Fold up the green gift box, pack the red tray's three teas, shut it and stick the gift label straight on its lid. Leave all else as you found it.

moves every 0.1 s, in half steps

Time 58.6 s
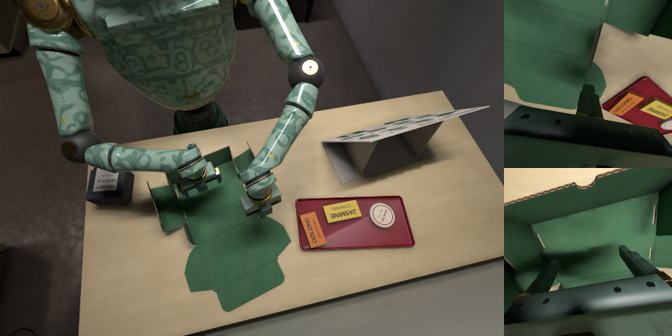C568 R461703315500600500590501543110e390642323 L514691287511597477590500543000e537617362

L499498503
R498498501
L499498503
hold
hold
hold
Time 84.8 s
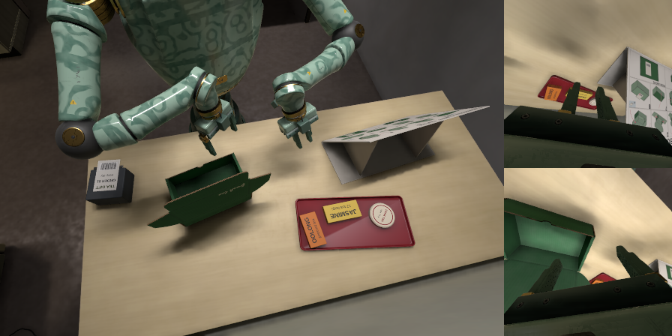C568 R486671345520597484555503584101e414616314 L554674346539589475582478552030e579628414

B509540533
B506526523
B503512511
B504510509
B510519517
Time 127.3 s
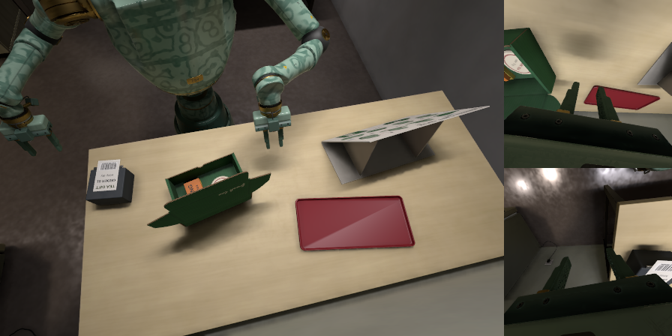C568 R330686339495595469593516534067e331641427 L524677343516589458599487511033e557641424

R604476422496466508500e468502407 L503476478496526506503
R604474427497468510500e470498398 L506476479496526506500
R607472430497468510500e472492387 L508474480496526506500
R612466437498466507500e478482379 L506474481496528508500
R613460442498466507497 L506474481496528508500
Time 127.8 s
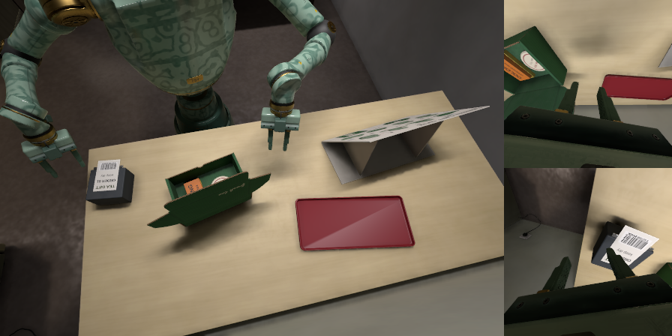C568 R359680319497594466576524560067e323639398 L526670337500588452599493486036e560637425

R615454452496466508497 L506474481496526506500
R615450461496466508500e503450366 L507474483496526506500
R609448473498468507500e519458377 L505476484496526506500
R598448484498472505500e542496401 L506478485496524506503
R600444489498470505500e565528412 L506476485496524506500
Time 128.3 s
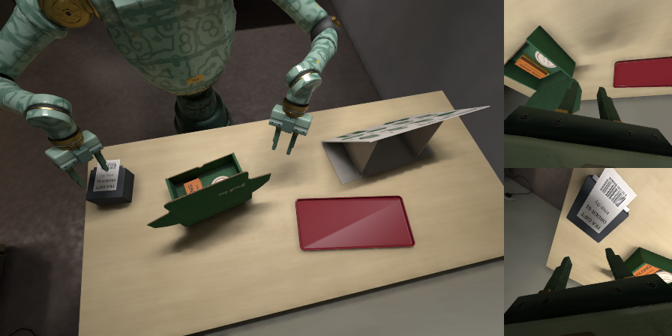C568 R389667310500593463553531579064e327629365 L528664332483586451593497463036e562633424

R610438494498466507500e582526406 L505476484496524506500
R616430501496466508500e590504399 L506474481496526506500
R614428506496466508500e593482401 L504476482496528506504
R613426508496466508500e589452402 L504476482496528506500
R613426508496466508500e584420406 L504474482496526506500
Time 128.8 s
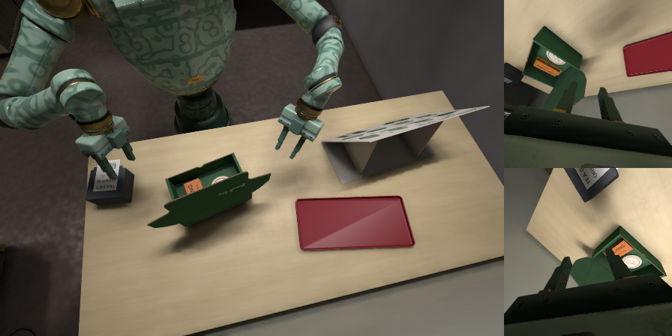C568 R419649311505592461525536590064e351627339 L529657327467583454581500441040e562631420

R613426508496466508500e590408417 L504476482498526505500
R614430506498466507500e598412435 L504476480496526506500
R615434497498466507500e602426453 L501478478496526508500
R617438490498466507500e607438466 L499478477496526506500
R620446480498466505500e614464480 L494484477496526506500
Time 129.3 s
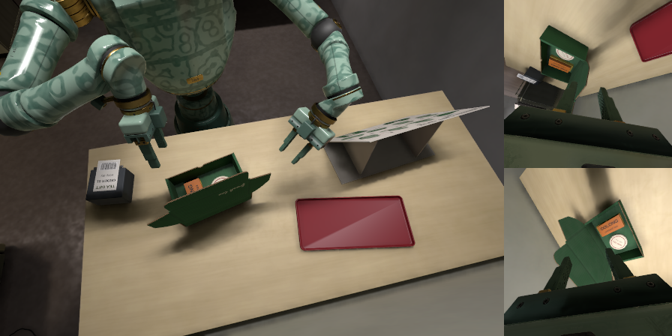C568 R450632311509592461492540591064e378605322 L530651321452579462564502423040e559627412

R621454469498466505500e613478491 L491492473498526505500
R592468471497474503500e584484499 L491496480497520503500
R542486486
hold
R499500503501500497500 L497498503500500500500
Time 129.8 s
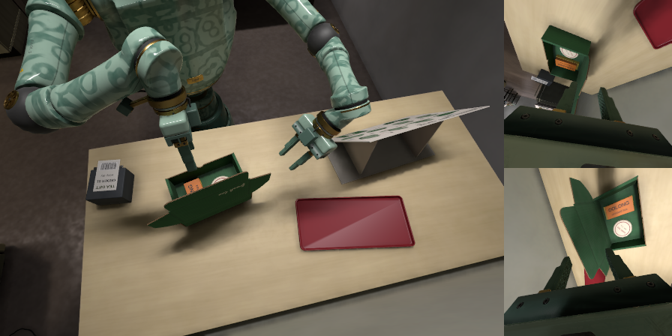C568 R468625306512591461475541588064e395601322 L529650317445577468552502415040e556626405

hold
hold
R530496481498490501500 L494504496498506501500
R572490452498478505500 L484510491497518503500
R601494430498476505500 L479516488498520505500
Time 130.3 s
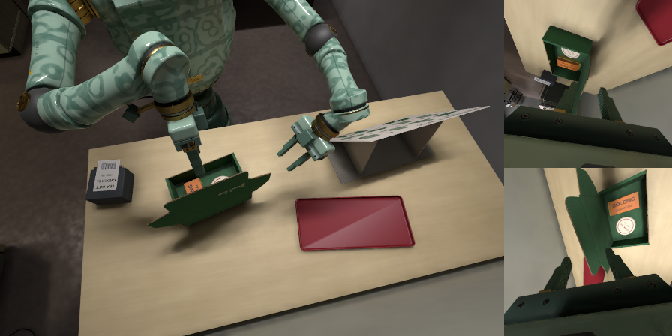C568 R473625303514591462470541586064e402603323 L527651317443576469549502413040e554626402

R606504422499484503500 L480520490499512503500
R587518434 L483518493
R559528455 L484514497500502500500
R531524474 L489508499
L496504499
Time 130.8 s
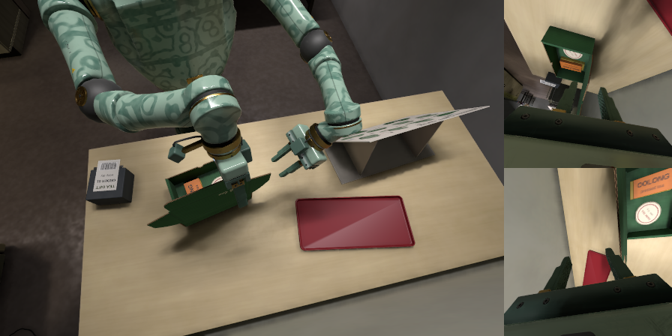C568 R495629286514592463461540583064e424604330 L523656314439575474541502409040e550627399

R503500497
hold
L498498501
R502516499 L485512494
R508544497497500497500 L466534486498500501492
